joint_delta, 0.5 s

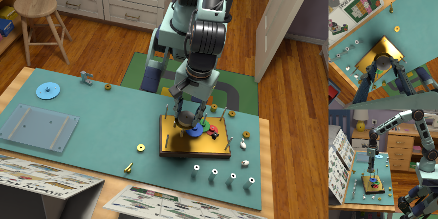R joints -13 23 -4 102 2 55 24, 502 76 157, 0 0 -100, -29 -96 0, 45. Torso joints 279. Base. Camera 980 57 772, -61 -7 -79, -22 97 9

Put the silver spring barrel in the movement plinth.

R498510498500496492503491 B500500500
